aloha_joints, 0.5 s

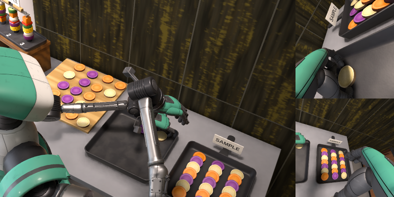R joints 102 52 -61 117 -103 103 -120, 436 -156 396, 0 0 -100, 100 0 0, 96, tips 15 -12 123, 21 106 124, 4 106 125, -13 107 122, -28 104 102. L joints 41 13 -36 74 26 -55 -5, 625 60 15, 18 5 -98, -82 56 -12, 35, tips 14 -13 115, 15 -82 118, 6 -45 63, -10 -42 56, -22 -41 51. Torso joints 320. Base. Camera -120 -788 1278, 44 58 -68, 85 -52 10
[0.713, 0.229, -0.632, 1.294, 0.462, -0.962, -0.094, 0.37, 0.014, -0.013, 0.115, 0.015, -0.082, 0.118, 0.006, -0.045, 0.063, -0.010, -0.042, 0.056, -0.022, -0.041, 0.051, 1.778, 0.902, -1.070, 2.048, -1.793, 1.795, -2.095, 1.00, 0.015, -0.012, 0.123, 0.021, 0.106, 0.124, 0.004, 0.106, 0.125, -0.013, 0.107, 0.122, -0.028, 0.104, 0.102, 0.320, 0.000, 0.000, 0.000]

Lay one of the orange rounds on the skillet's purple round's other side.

[0.730, 0.306, -0.600, 1.408, 0.595, -1.069, -0.190, 0.42, 0.014, -0.009, 0.117, 0.015, -0.084, 0.119, 0.006, -0.043, 0.070, -0.010, -0.041, 0.060, -0.022, -0.040, 0.054, 1.779, 0.900, -1.070, 2.048, -1.793, 1.796, -2.094, 1.00, 0.015, -0.012, 0.123, 0.021, 0.106, 0.124, 0.004, 0.106, 0.125, -0.013, 0.107, 0.122, -0.028, 0.104, 0.102, 0.320, 0.000, 0.000, 0.000]
